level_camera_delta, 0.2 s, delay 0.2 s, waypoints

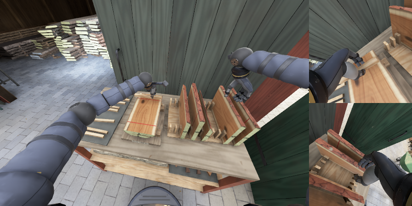R 426 378 432, -17 98 0, 97 17 -15, 34, tips 15 22 124, 21 71 125, 4 72 126, -12 72 122, -27 74 109. L -12 481 554, 0 100 0, -19 0 -98, 13, tips 15 -33 124, 24 -60 125, 6 -61 125, -10 -43 56, -22 -42 51. Base. Head 0 45. Camera 1497, 0 71 71, 100 0 0

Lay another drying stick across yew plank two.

R590510500499498484501t500500500i500500500m500500500r500500500l500500500 L518534508501500500487t502484495i498509497m501506497r500500500l500500500 B500500499 E498500
